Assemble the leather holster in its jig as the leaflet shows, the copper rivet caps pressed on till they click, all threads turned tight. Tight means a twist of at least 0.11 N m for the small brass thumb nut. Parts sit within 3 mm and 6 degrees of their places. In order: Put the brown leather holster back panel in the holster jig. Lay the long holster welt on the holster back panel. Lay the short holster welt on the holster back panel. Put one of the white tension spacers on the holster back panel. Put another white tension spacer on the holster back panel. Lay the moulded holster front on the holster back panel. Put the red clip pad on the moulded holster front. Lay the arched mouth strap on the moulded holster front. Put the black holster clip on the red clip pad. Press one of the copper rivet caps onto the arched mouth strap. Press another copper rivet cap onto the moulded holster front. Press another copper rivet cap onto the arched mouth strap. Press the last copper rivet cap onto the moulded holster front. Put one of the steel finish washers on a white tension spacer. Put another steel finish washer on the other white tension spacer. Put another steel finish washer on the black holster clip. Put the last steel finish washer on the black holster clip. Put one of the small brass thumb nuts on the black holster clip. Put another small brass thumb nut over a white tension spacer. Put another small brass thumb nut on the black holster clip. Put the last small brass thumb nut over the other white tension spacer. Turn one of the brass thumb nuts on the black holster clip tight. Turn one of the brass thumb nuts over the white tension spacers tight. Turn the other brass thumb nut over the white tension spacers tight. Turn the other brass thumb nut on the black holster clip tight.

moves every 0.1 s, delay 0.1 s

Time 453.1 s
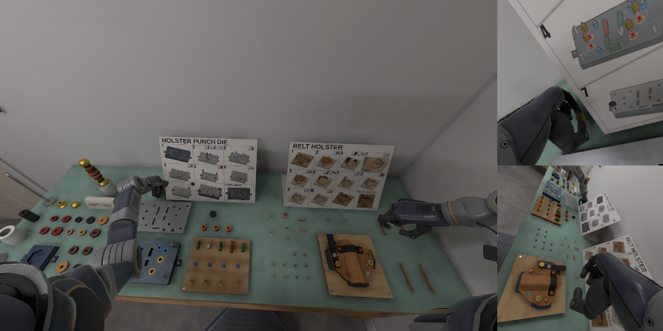C548 R606639309500600500412500548011t518529606i518565608m507544574r490540566l478539560e611609229 L391694379500600500517500401004t518468607i518441608m506456564r490459557l479460552e421626282 E503548

L500468499
L500473499r499499499l500499499
L500484499
hold
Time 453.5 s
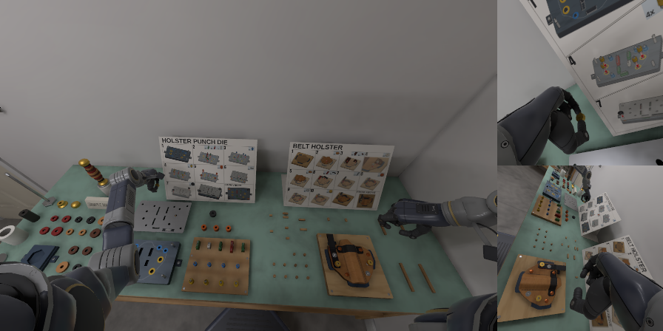C548 R606639309500600500412500548011t518529606i518565608m507544574r490540566l478539560e611609229 L391681379500600501517501401005t518468607i518441608m506455563r490458557l478459551e420627280 E503548

hold
L500499500
L501499498
L505499490500502500500
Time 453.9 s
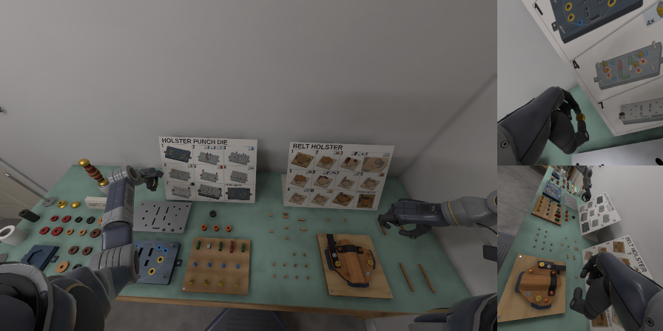C548 R606639309500600500412500548011t518529606i518565608m507544574r490540566l478539560e611609229 L391680379500600500517500401005t518468607i518441608m506455563r490458556l478458551e420627280 E503548

L511499482500504500500
L516499475500506500500
L518500472500507500500
L516500475500506500500
